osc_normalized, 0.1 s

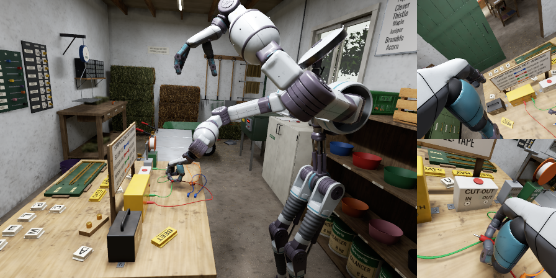R 754 -140 48, 15 13 -98, 64 -77 0, 0, tips 24 44 133, 27 69 137, 8 56 79. L 697 138 656, 0 0 -100, -100 0 0, 119, tips 21 14 152, 30 -130 154, 6 -130 154. Base. Camera 867 1074 643, -23 -94 -26, -97 23 6

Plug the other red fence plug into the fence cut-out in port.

[0.007, 0.004, -0.001, 0.004, -0.007, -0.104, 1.00, 0.000, 0.000, 0.000, 0.000, 0.000, 0.000, 0.000, 0.000, 0.000, 0.000, 0.000, 0.000, 0.000, 0.000, 0.000, -1.00, 0.000, 0.000, 0.000, 0.000, 0.000, 0.000, 0.000, 0.000, 0.000, 0.000, 0.000, 0.000]
